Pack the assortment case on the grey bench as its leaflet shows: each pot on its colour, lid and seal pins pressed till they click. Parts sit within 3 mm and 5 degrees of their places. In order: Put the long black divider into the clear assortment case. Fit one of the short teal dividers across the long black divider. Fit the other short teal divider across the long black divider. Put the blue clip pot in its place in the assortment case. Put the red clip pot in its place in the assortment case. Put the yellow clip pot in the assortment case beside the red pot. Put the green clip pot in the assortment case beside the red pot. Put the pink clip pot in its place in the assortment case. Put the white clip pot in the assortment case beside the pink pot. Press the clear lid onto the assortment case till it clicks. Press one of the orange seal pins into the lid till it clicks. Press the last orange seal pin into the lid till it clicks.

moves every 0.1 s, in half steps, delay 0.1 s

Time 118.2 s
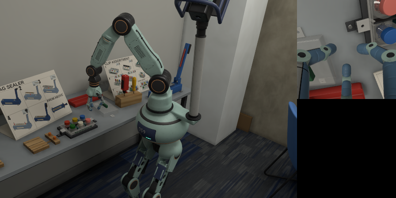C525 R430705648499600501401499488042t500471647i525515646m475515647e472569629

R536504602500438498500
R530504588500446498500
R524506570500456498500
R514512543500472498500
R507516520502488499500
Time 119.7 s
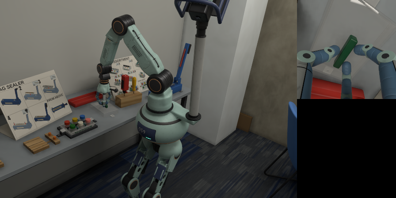C525 R440714677500600500425500434026t500480647i519511647m482511647e469575648

R500500500t500501500i494497500m505497500
Ri498499499m505497499
Rt500500499m506496499
Rm506496499
Rm506496499
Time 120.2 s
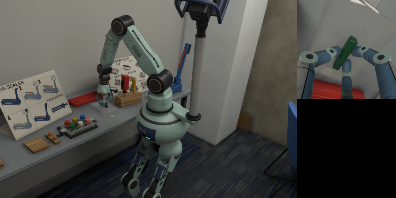C525 R440714677500600500425500434019t500481647i515509647m487508648e469575648

Rm506496499
Rm506495499
Rm507495498
Rt500503499i499499500m504496498
Rt500510496i490494495m512492492
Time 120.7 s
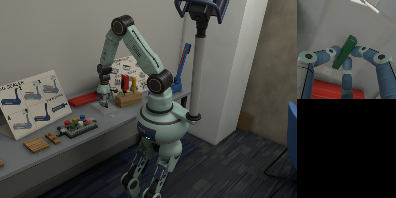C525 R440714677500600500425500434016t500480647i515509646m491507648e469575648

Rt500517492i482489489m520487485
Rt500521489i479487485m524484480
Ri484489489m519484483
Rt500521489m518483484
R500498500i486489490
